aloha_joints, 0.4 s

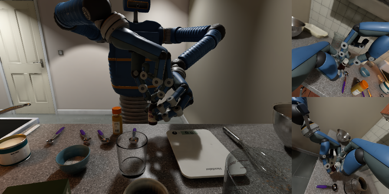R joints 94 19 79 53 -52 -50 -45, 877 -40 1077, 4 10 -99, 40 91 11, 9, tips 26 54 198, 42 95 201, 11 81 197, -18 69 90. L joints 90 26 63 90 7 36 -11, 867 -29 1012, 34 -76 -55, -91 -41 0, 26, tips 27 -46 198, 42 -98 200, 10 -98 199, -18 -68 91. Torso joints 357. Camera 1339 -152 1214, -94 17 -30, 18 98 1
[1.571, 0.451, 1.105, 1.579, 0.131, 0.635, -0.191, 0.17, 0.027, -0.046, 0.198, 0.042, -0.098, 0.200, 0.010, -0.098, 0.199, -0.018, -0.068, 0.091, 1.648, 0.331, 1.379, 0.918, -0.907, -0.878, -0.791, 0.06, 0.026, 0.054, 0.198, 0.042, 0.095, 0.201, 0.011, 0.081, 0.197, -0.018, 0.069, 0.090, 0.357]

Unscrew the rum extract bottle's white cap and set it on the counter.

[1.578, 0.451, 1.104, 1.582, 0.139, 0.640, -0.193, 0.07, 0.030, -0.079, 0.187, 0.039, -0.082, 0.194, 0.009, -0.080, 0.190, -0.018, -0.068, 0.091, 1.651, 0.331, 1.391, 0.918, -0.921, -0.887, -0.777, 0.00, 0.031, 0.064, 0.195, 0.040, 0.086, 0.198, 0.011, 0.081, 0.197, -0.018, 0.069, 0.090, 0.354]
